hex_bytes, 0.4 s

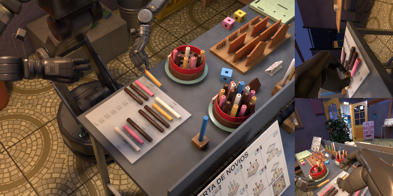R -215 776 748, 47 61 64, 88 -28 -37, 24, tips 15 27 124, 23 66 126, 7 66 125, -10 40 66, -21 39 60. L -14 1059 989, 43 68 -60, 73 14 67, 3, tips 15 -33 124, 16 -58 125, 7 -44 66, -10 -41 59, -22 -40 54. Base. Camera 1932, 0 79 62, 100 0 0

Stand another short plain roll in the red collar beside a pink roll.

804802803800800800C088008008008008008008008008008008008008008008004EB8DC589780AB8407FFF80080080080081B8018007FD7F18017F47E9800800800800800800
